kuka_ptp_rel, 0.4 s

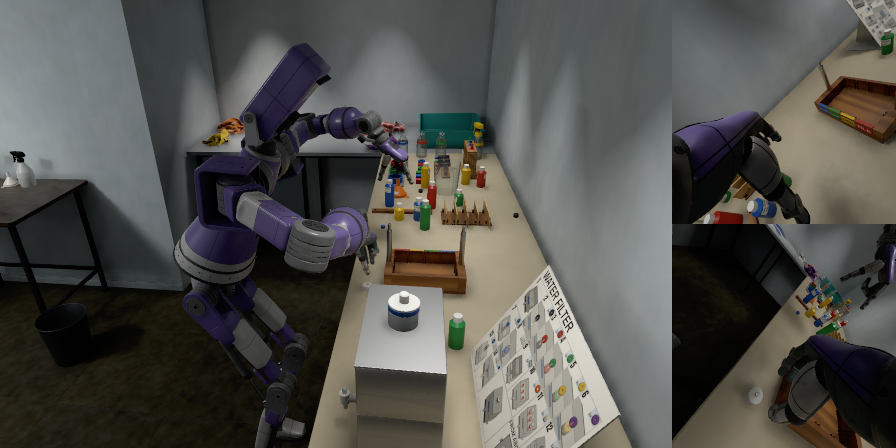R joints 111 46 -107 129 64 -39 -2, 375 -18 88, 20 0 -98, 1 100 0, 44, tips 15 17 124, 24 76 125, 6 76 125, -10 40 66. L joints 134 92 -99 122 84 -63 18, 438 343 232, 0 0 -100, -97 25 0, 71, tips 15 12 123, 16 -104 124, 6 -44 75, -10 -40 66. Torso joints 437. Base. Camera 518 -1245 818, -17 89 -43, 98 17 -4

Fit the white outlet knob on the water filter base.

R: PTP_REL {A1 -3.31, A2 -1.34, A3 -0.43, A4 -1.72, A5 -4.06, A6 0.79, A7 1.17}
R: GRIP(44.0)
L: PTP_REL {A1 -0.04, A2 -0.02, A3 -0.04, A4 -0.13, A5 0.05, A6 0.07, A7 -0.12}
L: GRIP(70.8)
